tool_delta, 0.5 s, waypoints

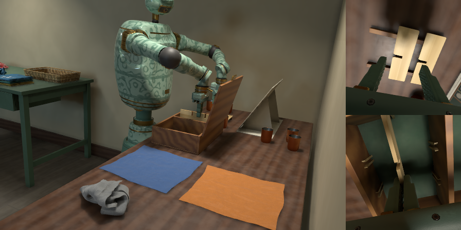R 164 417 1489, -1 100 0, -45 0 -89, 4. L 311 416 1782, 0 100 -1, 90 0 -44, 57. Base. Camera 516, 2 28 96, 100 -7 0

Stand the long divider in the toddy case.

R500500513500500500496
